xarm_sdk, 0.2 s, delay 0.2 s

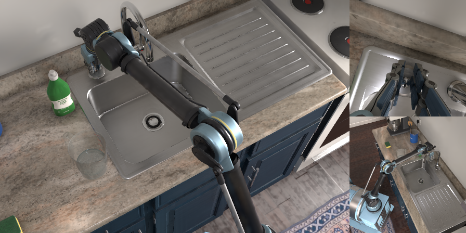R 761 747 975, 22 25 -94, 76 -65 1, 18. Camera -194 227 2229, 54 11 -84, 24 -97 3
arm.set_servo_cartesian([761.3, 746.8, 974.9, 179.5, -19.4, 49.4])
arm.set_gripper_position(130)

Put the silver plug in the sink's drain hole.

arm.set_servo_cartesian([693.5, 683.6, 997.7, 179.6, -19.7, 42.5])
arm.set_gripper_position(2)
